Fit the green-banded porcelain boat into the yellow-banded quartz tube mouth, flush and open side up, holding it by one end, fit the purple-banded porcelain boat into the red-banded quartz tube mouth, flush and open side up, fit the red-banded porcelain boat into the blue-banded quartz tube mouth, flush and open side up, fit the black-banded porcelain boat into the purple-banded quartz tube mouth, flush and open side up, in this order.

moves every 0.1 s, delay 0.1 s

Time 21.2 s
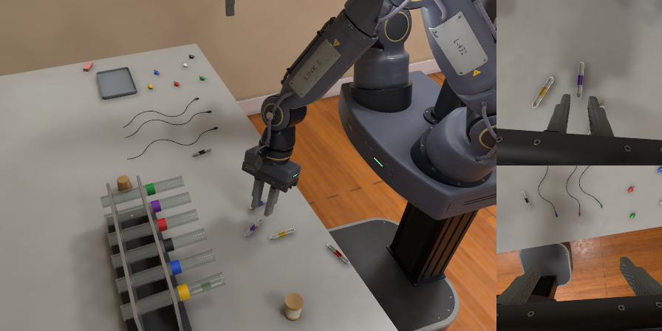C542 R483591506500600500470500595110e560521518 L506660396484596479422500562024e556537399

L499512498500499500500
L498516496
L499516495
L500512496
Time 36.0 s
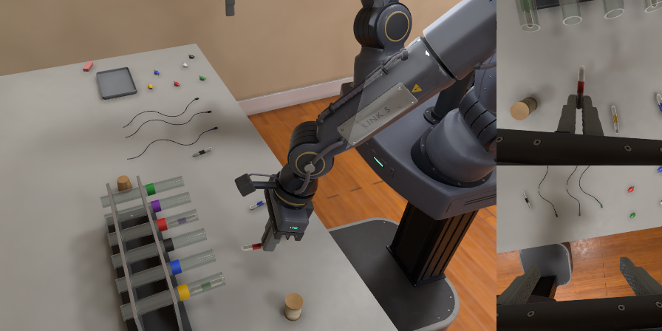C542 R483591506500600500470500595110e560521518 L507650365475597497487500599008e574535362

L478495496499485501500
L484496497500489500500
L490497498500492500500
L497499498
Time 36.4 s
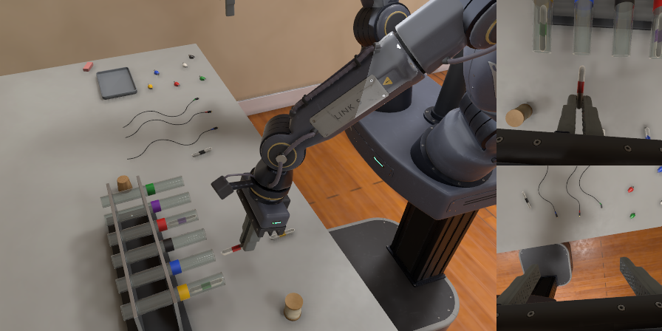C542 R483591506500600500470500595110e560521518 L497648363476597491465500594008e568536366

hold
hold
hold
L499499500499500502500
L497499499499499505500
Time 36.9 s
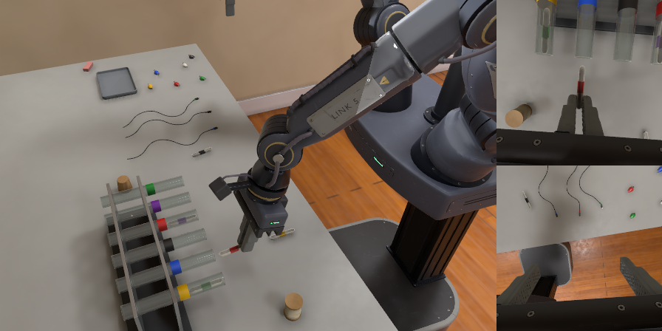C542 R483591506500600500470500595110e560521518 L496648363476597490463500593008e567536367

L494499498498499507500
L491499496497499507500
L487499495498500505500
L484500493
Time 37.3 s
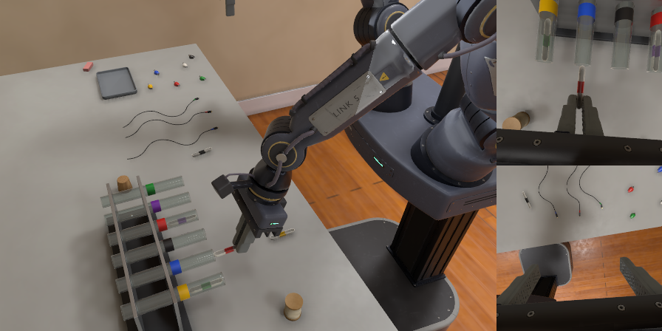C542 R483591506500600500470500595110e560521518 L493647362468594487462500593008e566536370

L484501493
L487502494
L491502496e494508494
L495501497e496506495
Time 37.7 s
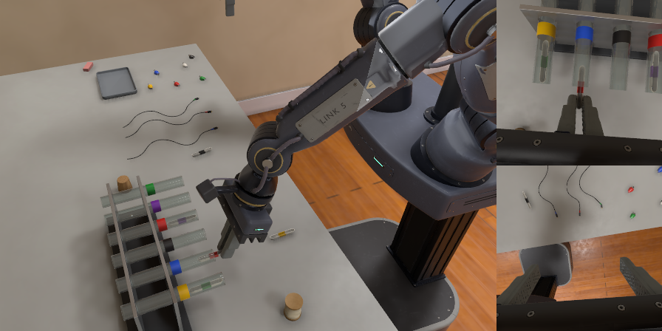C542 R483591506500600500470500595110e560521518 L487648359466593487463500593008e563539368

Le498503498
L500499500
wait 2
L501500500500500500509
hold
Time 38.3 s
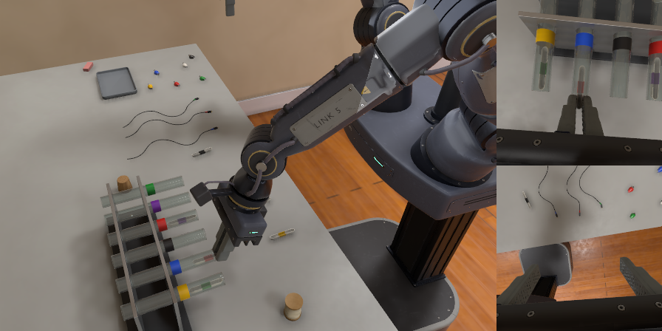C542 R483591506500600500470500595110e560521518 L485649358466593487462500593008e562540367

hold
hold
hold
hold
L503499501
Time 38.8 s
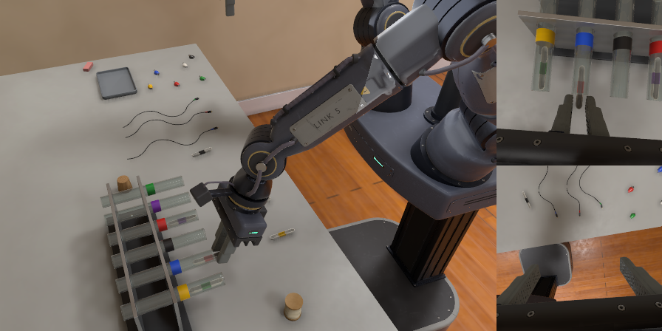C542 R483591506500600500470500595110e560521518 L485649358466593487462500593017e562540367

L508499503
L512500504
L513501505
L511500504
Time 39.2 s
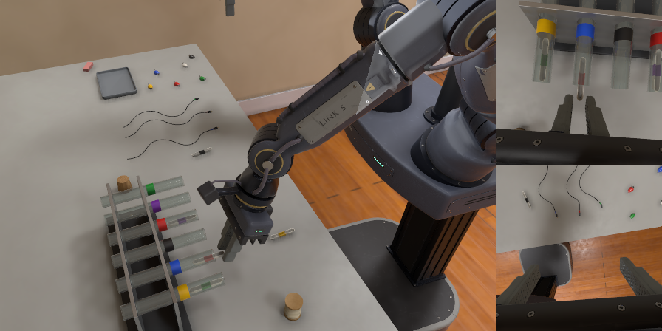C542 R483591506500600500470500595110e560521518 L488649360466593487463500593017e563539368

hold
hold
hold
L501500500500500500483
hold
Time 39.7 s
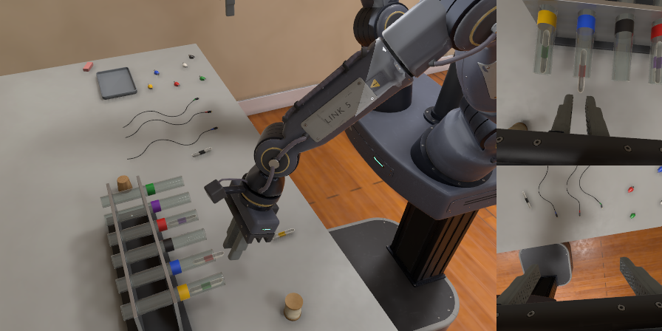C542 R483591506500600500470500595110e560521518 L490649360466593487462500593017e564538368

hold
hold
hold
hold
L499499500
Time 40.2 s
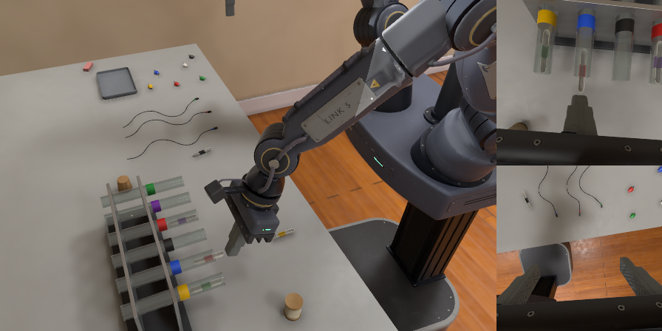C542 R483591506500600500470500595110e560521518 L490649360466593487462500593000e564538368

L497499499
L494499497
L492499496
L492498496
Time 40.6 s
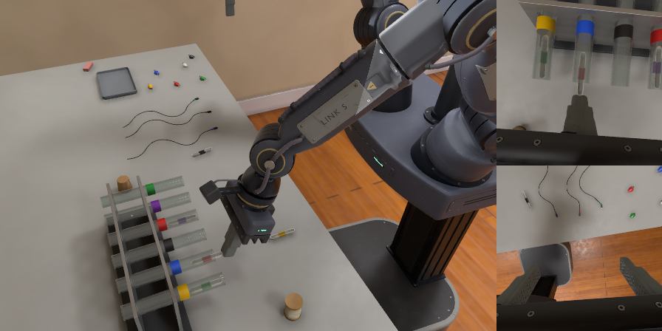C542 R483591506500600500470500595110e560521518 L488649359466593487463500593000e564539368

L493498497
L494499498
L496499498
hold
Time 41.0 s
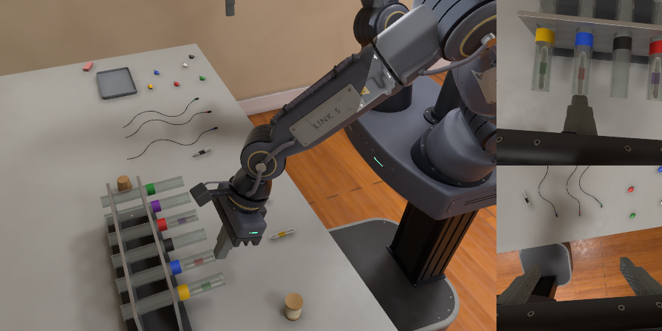C542 R483591506500600500470500595110e560521518 L485649358466593487463500593000e562540367

hold
L503500509
L506500521500499500518
L505501537500498499500
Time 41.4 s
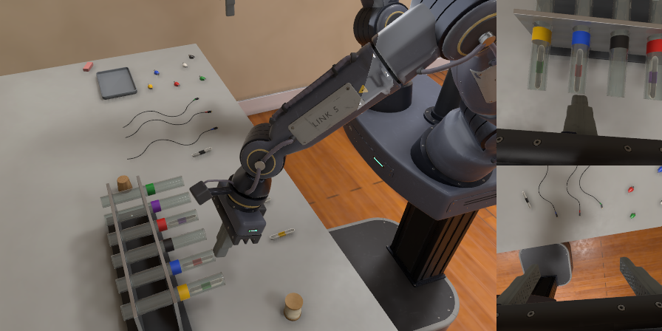C542 R483591506500600500470500595110e560521518 L485649359466593487462500593000e562540368

L502503549500498499524
L499504553500498498500
L497503554500497498500
L496503554501497499500
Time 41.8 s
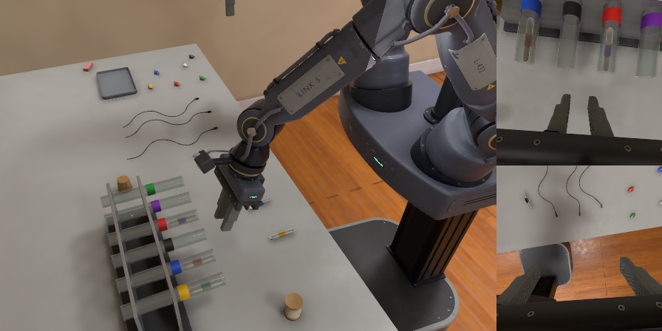C542 R483591506500600500470500595110e560521518 L485650382469594486459500591024e558538381

L496504553501498499500e488506531
L495504554501498498500e488509531
L494504553501497498500e489510532
L494505555e489512533
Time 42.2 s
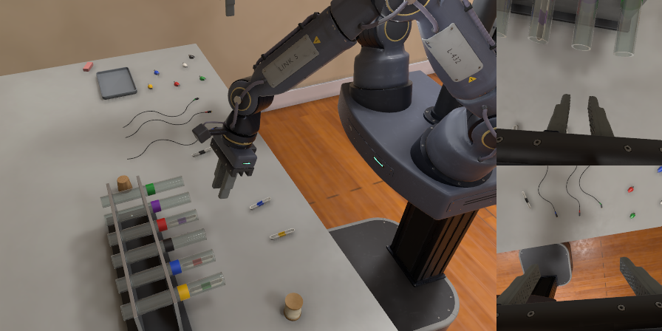C542 R483591506500600500470500595110e560521518 L483652405472595486456500590024e553540396

L494505554501498499500e490513532
L493504552501497499500e490516531
L493505553501497499500
L493506552501498499500
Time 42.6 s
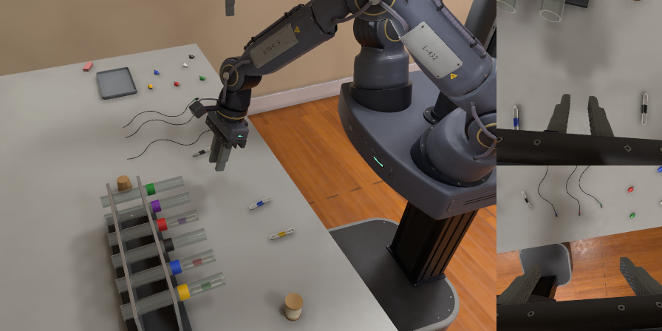C542 R483591507500600500470500595110e560521518 L479655429475596486452500588024e548546410

L492506553501498499500
L492506549501498499500
L493507544501498499500
L495508532
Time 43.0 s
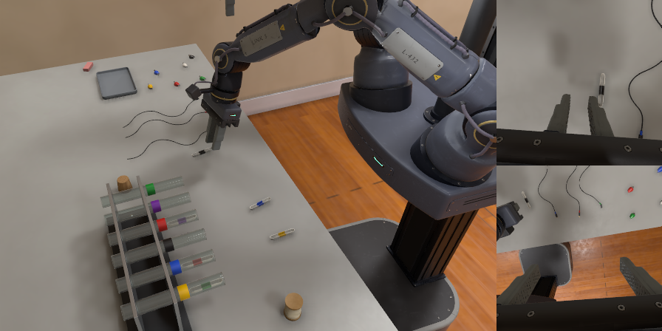C542 R483591507500600500470500595110e560521518 L476658451477596486449501586024e545556424

L497507520501499500500
L498504509
hold
hold
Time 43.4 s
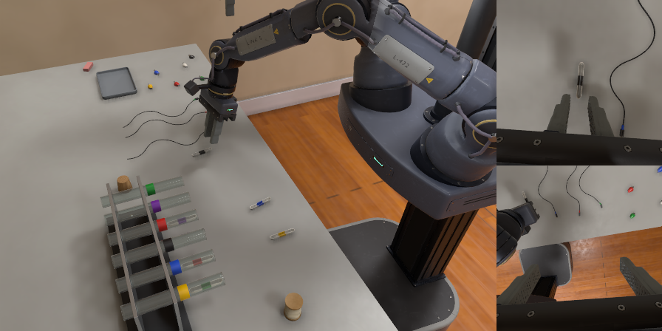C542 R483591506500600500470500595110e560521518 L474661459478597486448500585024e543563431

hold
L500505498
L499511497
L498515496
L498515496
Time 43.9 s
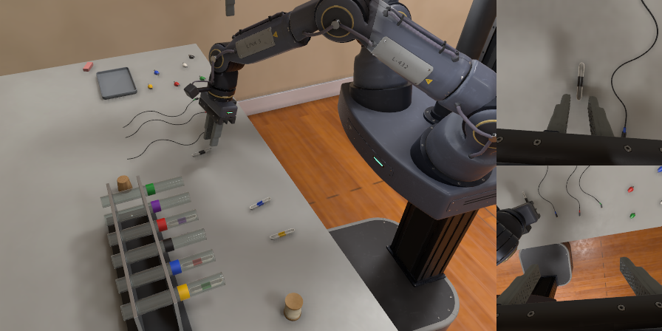C542 R483591507500600500470500595110e560521518 L474663459478597486448500585024e543565431

L499512497
L499505499
L500502500
hold
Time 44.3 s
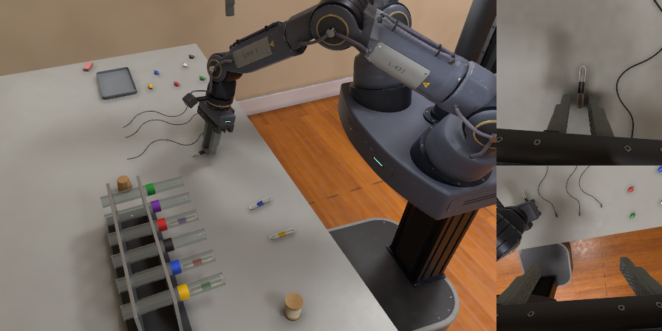C542 R483591506500600500470500595110e560521518 L472668457478597486448500585024e541568431

hold
L501499499500500500483
hold
hold
hold
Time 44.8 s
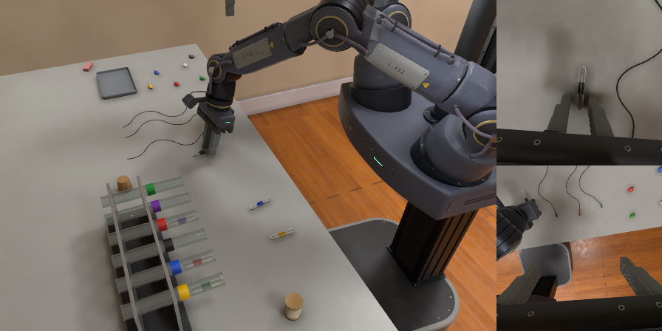C542 R483591507500600500470500595110e560521518 L472669457478597486448500585024e541569431

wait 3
L501500500500500500497
hold
hold
L503492494501501500500
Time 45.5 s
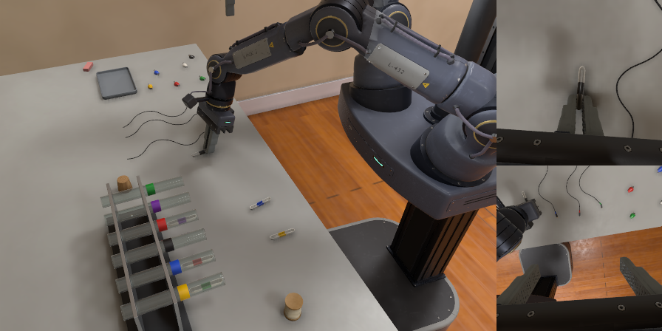C542 R483591506500600500470500595110e560521518 L472669458478597486448500585008e541569431

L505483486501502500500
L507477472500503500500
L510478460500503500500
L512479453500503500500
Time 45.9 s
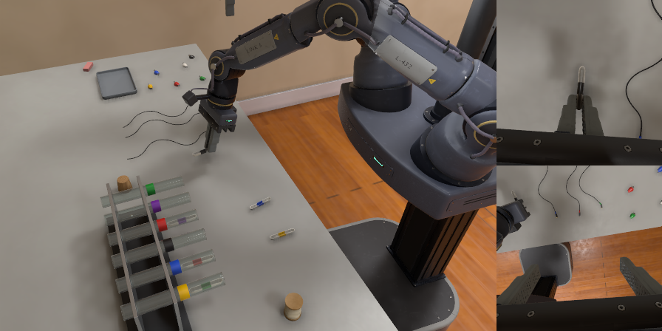C542 R483591507500600500470500595110e560521518 L474662449477597487451500587008e543561426

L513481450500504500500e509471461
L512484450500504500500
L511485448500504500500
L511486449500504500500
